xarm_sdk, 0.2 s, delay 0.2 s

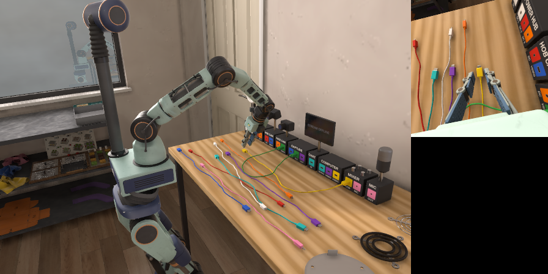R 578 125 61, -5 50 -86, 100 10 0, 29. Base. Camera -215 -1141 685, 37 85 -36, 90 -42 -6
arm.set_servo_cartesian([577.8, 124.7, 60.5, -180.0, -30.1, 95.6])
arm.set_gripper_position(178)
base.move(0.0, 0.0, 0.0)

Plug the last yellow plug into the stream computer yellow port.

arm.set_servo_cartesian([576.8, 129.6, 55.2, -180.0, -30.3, 96.2])
